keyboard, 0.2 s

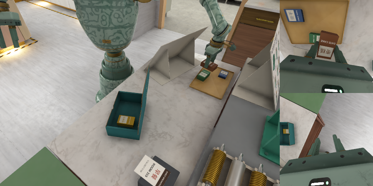R -535 330 606, 2 91 -41, -100 0 -5, 42. L 413 556 796, 1 100 -1, -75 0 -67, 49. Base. Camera 702, 0 71 70, 100 0 0

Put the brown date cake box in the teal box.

L> a25 r6 s24 e15 x1
